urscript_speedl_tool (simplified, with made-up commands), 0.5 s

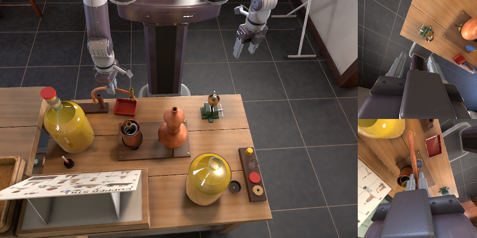R -214 794 597, -1 100 0, 24 0 97, 11. L 297 699 732, 0 100 1, -92 0 -40, 60. Base. Camera 1813, 5 86 51, 100 -6 0

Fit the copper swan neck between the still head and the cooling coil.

right: speedl(in_tool([-0.203, -0.054, -0.107, 0.00, 0.00, -0.38]), a=5)
right: rq_move(236)
left: speedl(in_tool([0.000, -0.001, 0.000, 0.00, 0.00, 0.00]), a=5)
left: rq_move(93)
set_base([0.000, 0.000, 0.000])
